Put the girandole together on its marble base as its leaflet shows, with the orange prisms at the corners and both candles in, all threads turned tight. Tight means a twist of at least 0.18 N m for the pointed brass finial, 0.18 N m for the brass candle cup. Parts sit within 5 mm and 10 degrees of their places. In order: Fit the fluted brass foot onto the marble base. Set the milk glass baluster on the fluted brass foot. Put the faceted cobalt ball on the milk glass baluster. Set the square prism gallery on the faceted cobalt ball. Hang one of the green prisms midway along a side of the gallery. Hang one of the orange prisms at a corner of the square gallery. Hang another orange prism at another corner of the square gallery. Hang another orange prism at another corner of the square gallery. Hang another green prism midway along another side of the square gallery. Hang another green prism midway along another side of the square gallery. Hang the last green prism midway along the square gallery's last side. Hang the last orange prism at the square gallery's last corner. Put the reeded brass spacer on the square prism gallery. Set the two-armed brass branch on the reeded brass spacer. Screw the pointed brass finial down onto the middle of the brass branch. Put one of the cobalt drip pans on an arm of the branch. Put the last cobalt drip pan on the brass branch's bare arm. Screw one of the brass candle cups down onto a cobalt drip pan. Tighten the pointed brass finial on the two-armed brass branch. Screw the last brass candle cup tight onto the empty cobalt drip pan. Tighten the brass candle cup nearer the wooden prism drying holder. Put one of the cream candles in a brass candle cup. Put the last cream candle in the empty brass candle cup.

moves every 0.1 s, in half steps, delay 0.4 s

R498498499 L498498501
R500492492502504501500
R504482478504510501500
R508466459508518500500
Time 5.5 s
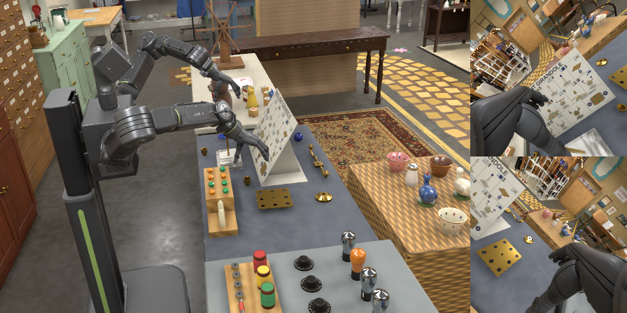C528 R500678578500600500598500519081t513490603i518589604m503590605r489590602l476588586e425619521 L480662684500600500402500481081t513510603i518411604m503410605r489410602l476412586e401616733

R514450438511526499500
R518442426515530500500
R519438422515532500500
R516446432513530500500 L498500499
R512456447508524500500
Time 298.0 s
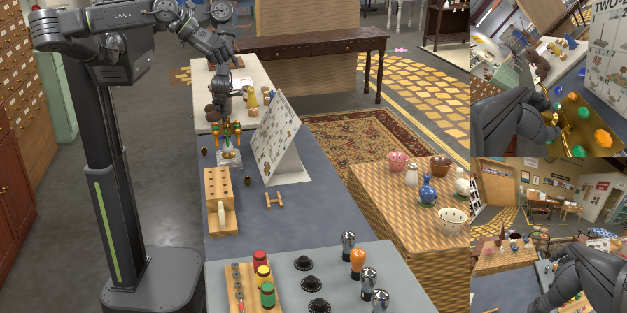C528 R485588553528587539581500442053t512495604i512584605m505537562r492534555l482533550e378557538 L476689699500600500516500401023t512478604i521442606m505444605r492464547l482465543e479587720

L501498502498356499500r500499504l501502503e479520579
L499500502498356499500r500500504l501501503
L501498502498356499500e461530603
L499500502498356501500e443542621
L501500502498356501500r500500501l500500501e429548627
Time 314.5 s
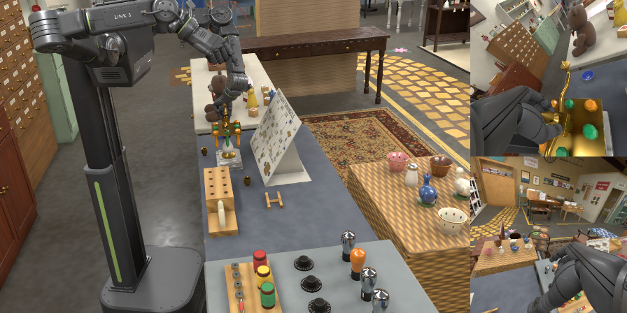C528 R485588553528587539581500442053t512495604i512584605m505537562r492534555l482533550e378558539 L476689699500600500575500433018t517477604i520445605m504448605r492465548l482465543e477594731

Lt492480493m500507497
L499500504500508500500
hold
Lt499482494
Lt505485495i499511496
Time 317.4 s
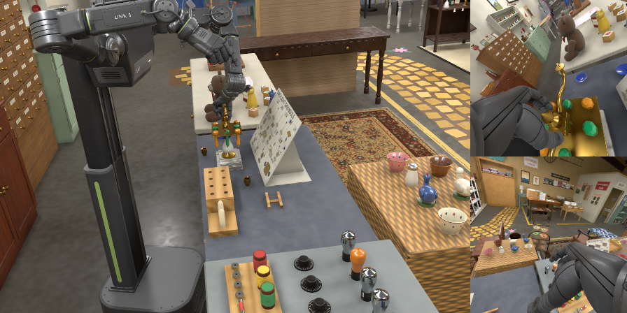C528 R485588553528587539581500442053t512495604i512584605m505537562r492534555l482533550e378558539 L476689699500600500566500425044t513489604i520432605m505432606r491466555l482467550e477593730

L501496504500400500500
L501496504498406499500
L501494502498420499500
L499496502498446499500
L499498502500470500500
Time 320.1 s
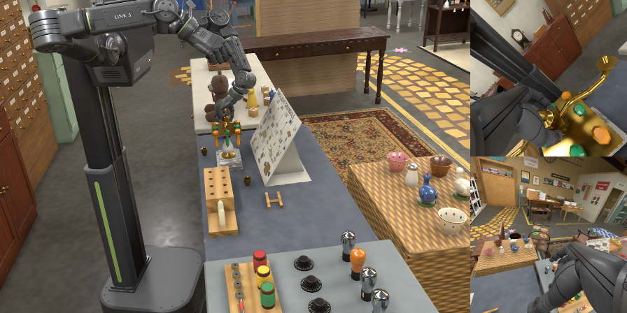C528 R485588554528587539581500442053t512495604i512584605m505537562r492534555l482533550e378558538 L476692700500600500600500503034t512484605i520437605m505437605r491466555l482467550e472599743

L498498501500498500500r500500498
L498500501500492500500r500500498l501500498
L498502501500478500500m500515495r500500498
L498502501498468499500e486514527
L498502501498470499500r500499498l500500498
Lt505470489i499513497m499514495r500499498
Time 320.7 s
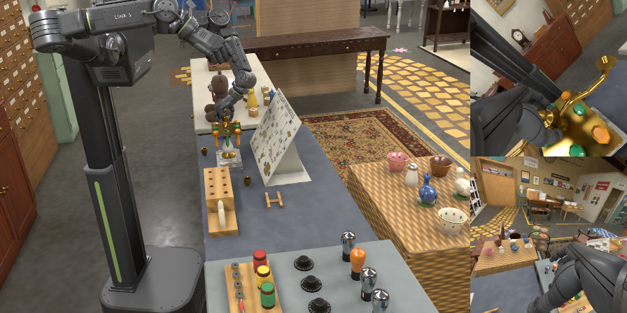C528 R485588554528587539581500442053t512495604i512584605m505537562r492534555l482533550e378558538 L476693700500600500600500503030t513482604i519439605m505439605r491466551l482467546e472599743

hold
Lt508472490i499512497r500499498l500499499
hold
Lt508473491i498511497m499514496
Lt508473491r500499499l500499500
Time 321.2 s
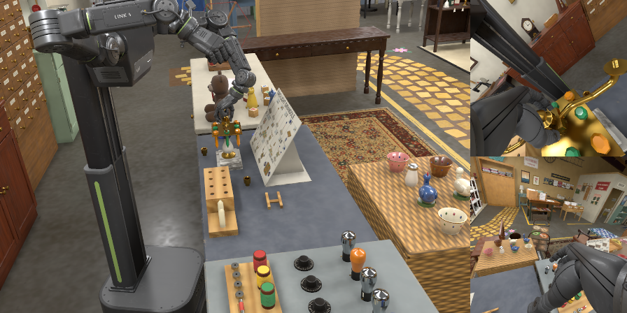C528 R485588554528587539581500442053t512495604i512584605m505537562r492534555l482533550e378558539 L476693700500600500598500519030t509482604i520440605m506438605r492465549l482467544e470600747

L498502499500496500500t508471490i498512497m499514495
L498502499500494500500
Lt509470489m499515495
hold
hold
L498502499501496498500
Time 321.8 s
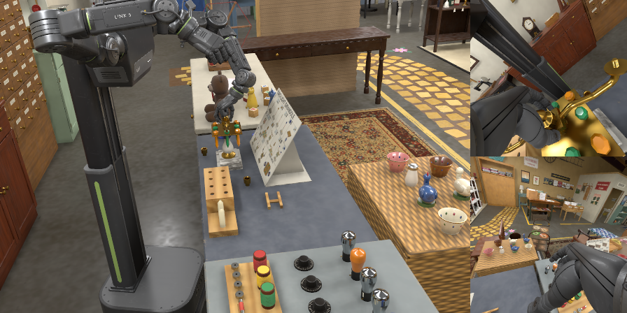C528 R485588554528587539581500442053t512495604i512584605m505537562r492534555l482533550e378558539 L476693700500600500598500520030t510482604i520440605m506438605r492464547l482465543e470600748

L498502499501494498500
Lt510470489m498515495
hold
hold
L498502499500502500500t508477494i498509498m499511497
L498502499500506500500t503492498i499503499m500504499
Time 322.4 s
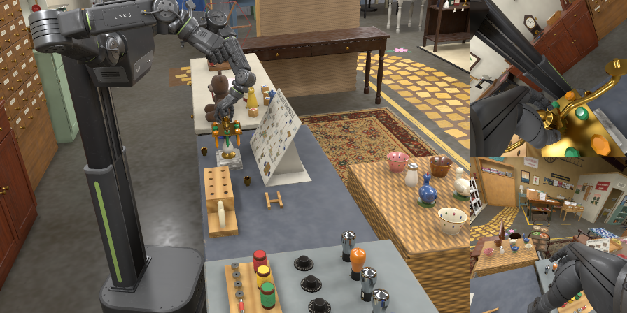C528 R485588554528587539581500442053t512495604i512584605m505537562r492534555l482533550e378558539 L476693700500600500598500522030t510482604i520440605m506438605r492464547l482465543e470600748

L498502499500514500500t500501500i500499500m500499500
L498502499500520500500t500501500i500499500m500499500
Lt500501500i500498500m500498500
L499500502500510500500t500501500i500498500m500498500
Lt501506500i500494500m500495500r500501501l500500501
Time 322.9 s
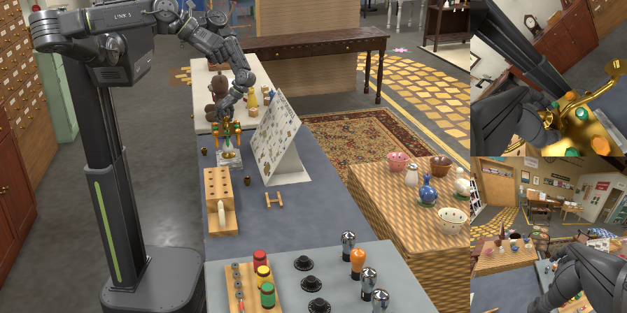C528 R485588554528587539581500442053t512495604i512584605m505537562r492534555l482533550e378558539 L476693700500600500598500521031t510483604i520440605m506438605r492464547l482465543e470600748

Lt502508500i500492500m500493500l500501503
Lt502506500i500494500m500496500r500502505l500501502
Lt501502500r500501504l501502504
L498496501t501495500i500504500m500503500r500501507l501501505
L498486501t501493500i500505500m500505500
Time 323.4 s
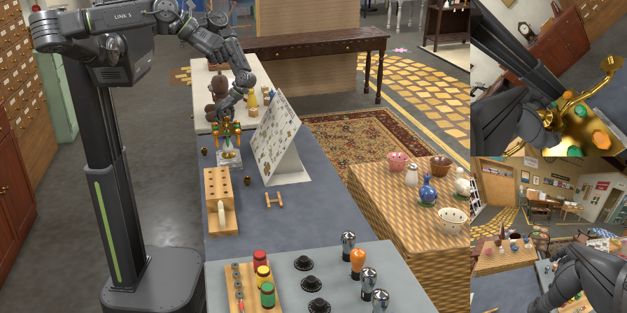C528 R485588553528587539581500442053t512495604i512584605m505537562r492534555l482533550e378558539 L476693699500600500599500513036t510485604i520437605m506435605r492464547l482465543e471601746

L498474501500498500500i500505500
L499474502500486500500t500499500i499500500m499500500
L499480502498472499500t500493499i499504500m499504499r500500499l500500499
L499490502498458499500t500499500i500502500m500502500r499500500l500501500
L498496501500450500500t500495500i500503500m500503500l500501500
